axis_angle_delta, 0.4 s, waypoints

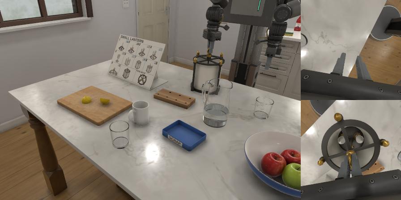R 567 -22 239, 0 0 -100, 45 89 0, 7. L 448 283 181, -1 0 -100, -99 -13 1, 28. Base. Camera 1782 542 622, -67 -57 -48, -65 76 0

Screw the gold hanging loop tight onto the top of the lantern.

right position: 0.1 -0.2 -0.3; rotation: -0.05 0.03 -1.00 0.5; gripper: 0.0
left position: 0.0 0.0 0.0
base: 0.0 0.0 0.0
